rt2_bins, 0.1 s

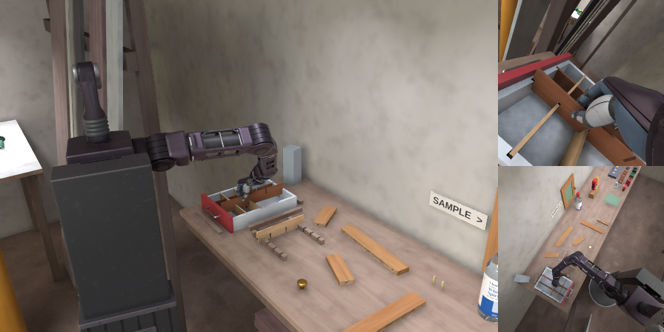R 338 -488 931, 5 15 -99, 92 38 10, 0, tips 15 37 104, 19 49 106, 3 47 105, -8 32 49, -18 34 44. Base. Camera -1212 -49 1796, 87 -27 -41, -31 -95 -5

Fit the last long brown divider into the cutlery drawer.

0 128 128 128 128 128 128 254 128 128 128 128 128 128 128 128 128 128 128 128 128 128 128 128 128 128
